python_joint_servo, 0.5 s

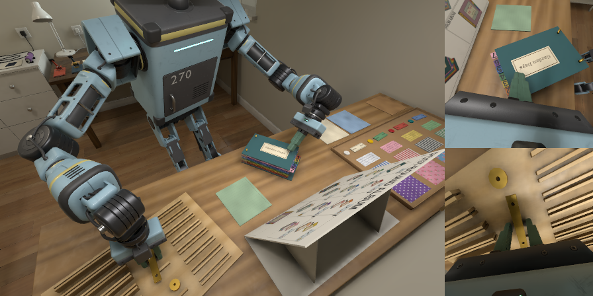R joints 67 59 -49 83 67 -86 29, 518 -469 21, 9 -2 -100, 21 98 0, 30. L joints 67 25 -38 79 -96 85 -75, 548 99 67, -6 -69 -72, -95 25 -16, 0. Torso joints 456. Base. Camera 803 -449 600, -55 47 -69, 67 74 -3
right.servo_j([1.176, 1.034, -0.851, 1.457, 1.173, -1.495, 0.502])
right.gripper.move(0.030)
left.servo_j([1.163, 0.429, -0.667, 1.380, -1.682, 1.478, -1.313])
left.gripper.move(0.000)
torso.move(0.456)
base.move(0.000, 0.000, 0.000)

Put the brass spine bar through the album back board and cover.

right.servo_j([1.179, 1.033, -0.850, 1.458, 1.173, -1.498, 0.503])
right.gripper.move(0.000)
left.servo_j([1.162, 0.427, -0.671, 1.375, -1.688, 1.477, -1.315])
